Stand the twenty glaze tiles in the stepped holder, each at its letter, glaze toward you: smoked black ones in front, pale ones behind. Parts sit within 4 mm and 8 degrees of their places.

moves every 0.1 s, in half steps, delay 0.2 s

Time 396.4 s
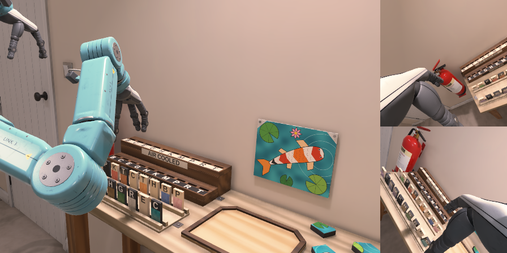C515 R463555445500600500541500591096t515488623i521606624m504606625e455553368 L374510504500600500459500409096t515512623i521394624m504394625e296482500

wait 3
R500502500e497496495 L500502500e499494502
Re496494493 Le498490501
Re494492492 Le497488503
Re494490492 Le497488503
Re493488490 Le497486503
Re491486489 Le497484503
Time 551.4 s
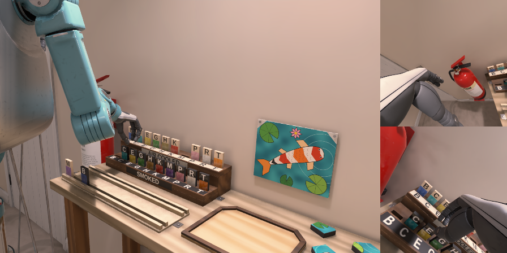C515 R446587539513598516564479574016t514531624i521562625m504563625e442549442 L376510540500600500491500400096t515512623i521394624m504394625e304440517

R432514417
R430534416e470496429
R431542419500498500500e477490433
R431546420e494488446
R435546422e494488455
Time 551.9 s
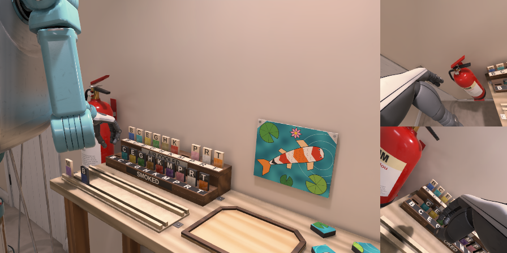C515 R427589516513598516563479575019t515530624i521564625m504564625e435548422 L376510540500600500491500400096t515512623i521394624m504394625e304440517

R446540433498500499500e488490461
R456532448
R475520472
R490508491
hold
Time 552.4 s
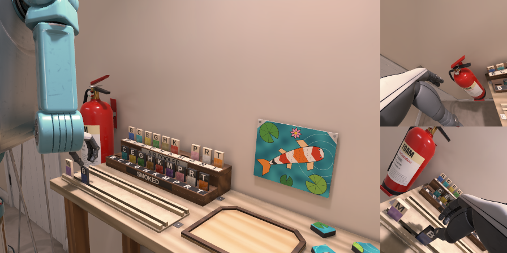C515 R414598501513598516563479575019t515530624i521564625m504564625e432546413 L376510540500600500491500400096t515512623i521394624m504394625e304440517

hold
hold
hold
hold
hold
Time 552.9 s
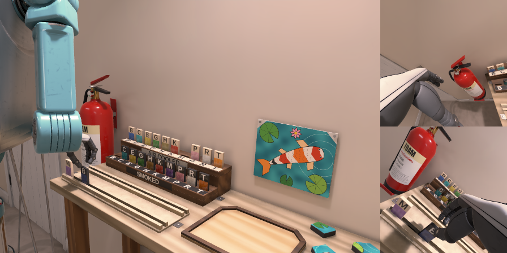C515 R414598501513598516563479575019t515530624i521564625m504564625e432546413 L376510540500600500491500400096t515512623i521394624m504394625e304440517

hold
hold
hold
R501520498500498500500t500501500i500499500m500498500
R502538499t500504500i500496500m500495500
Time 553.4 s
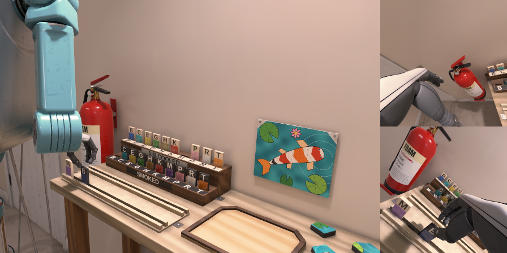C515 R414598501513598516563479575019t515530624i521564625m504564625e432546413 L376510540500600500491500400096t515512623i521394624m504394625e304440517

R502542501m500495500
R500534500t500504500i500496500m500495500
R500520500t500504500i500496500m500495500
Rt500504500i500496500m500495500
Rt500502500i500496500m500494500
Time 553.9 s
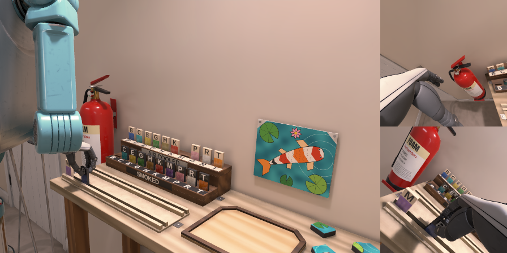C515 R414606501513598516562479576009t515534624i521560625m504558625e431546414 L376510540500600500491500400096t515512623i521394624m504394625e304440517

Rt500499500i500495500m500500499
Rt500505498i500498499m500498498
R498498499t501513496i499496498m500497498
R500476500t502518494i499492496m500494498
R499448502t501517494i499491496
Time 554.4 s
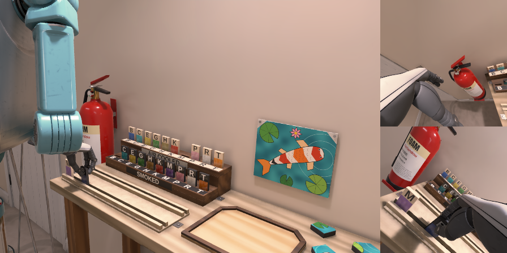C515 R414606501513598516562479576005t515536624i521556625m504556625e431546414 L376510540500600500491500400096t515512623i521394624m504394625e304440517

R500418506i499490496m501493497e508496494
R500398515e506502508
R501398540e513514543
R503414563e508522575
R506450589498500501500e513522603
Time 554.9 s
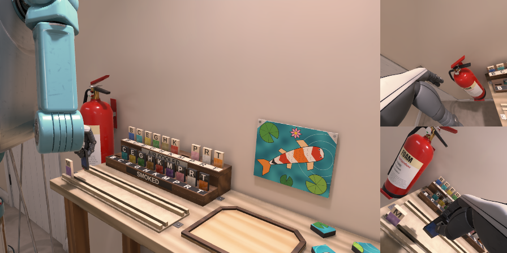C515 R414585505513598516562479576003t516537624i521556625m505555626e433547416 L376510540500600500491500400096t515512623i521394624m504394625e304440517

R510486605e508516612
R516510613e518506615
R520520614e514498606
R527524611500500500500e506492591
R532526607e498488581
